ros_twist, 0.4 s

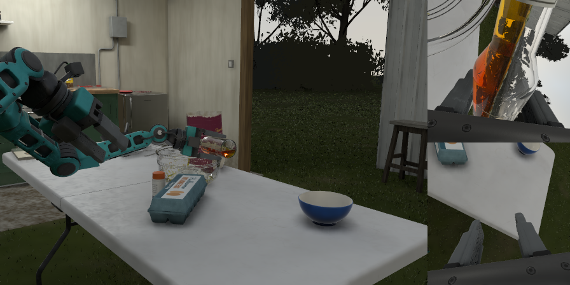R 429 39 280, 50 53 -68, 86 -21 47, 48. L 573 653 168, 93 31 -22, 16 20 97, 64. Camera 713 -702 434, -12 98 -18, 99 12 1

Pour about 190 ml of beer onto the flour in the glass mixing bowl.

right_twist: {linear: {x: 0.000, y: 0.000, z: 0.000}, angular: {x: 0.00, y: 0.00, z: 0.00}}
right_gripper: {position: 0.048}
left_twist: {linear: {x: 0.002, y: 0.002, z: 0.004}, angular: {x: -0.04, y: -0.02, z: 0.00}}
left_gripper: {position: 0.054}
